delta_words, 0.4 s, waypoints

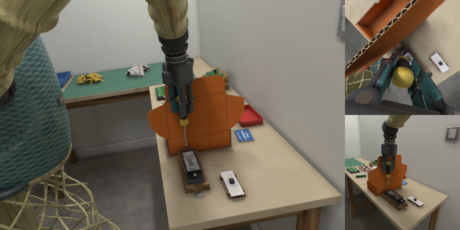R -11 337 775, 0 100 7, 64 5 -77, 31. Camera 549, -5 42 91, 99 12 0

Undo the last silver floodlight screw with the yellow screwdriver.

R left 1 up 2 near 1 tipnear 1 close 9
